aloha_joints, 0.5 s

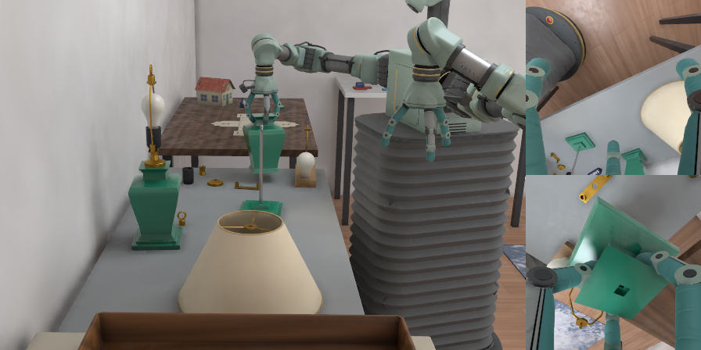R joints 89 64 -75 110 -132 129 -85, 438 -358 932, 0 0 -100, -9 -100 0, 49, tips 0 -24 143, 33 17 146, -33 17 146. L joints 122 86 -87 122 -140 162 47, 289 436 1038, 0 0 -100, 22 97 0, 142, tips 0 82 147, 71 -41 147, -71 -41 147. Torso joints 278. Base. Camera 1015 1737 1421, -25 -92 -30, -97 26 1
[2.135, 1.493, -1.518, 2.135, -2.442, 2.828, 0.820, 1.00, 0.000, 0.082, 0.147, 0.071, -0.041, 0.147, -0.071, -0.041, 0.147, 1.546, 1.118, -1.312, 1.920, -2.306, 2.253, -1.485, 0.35, 0.000, -0.024, 0.143, 0.033, 0.017, 0.146, -0.033, 0.017, 0.146, 0.278, 0.000, 0.000, 0.000]

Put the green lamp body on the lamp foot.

[2.135, 1.495, -1.518, 2.137, -2.442, 2.829, 0.819, 1.00, 0.000, 0.082, 0.147, 0.071, -0.041, 0.147, -0.071, -0.041, 0.147, 1.769, 0.845, -1.324, 1.795, -2.325, 2.494, -1.385, 0.24, 0.000, -0.002, 0.132, -0.012, -0.002, 0.119, 0.012, -0.002, 0.119, 0.278, 0.000, 0.000, 0.000]
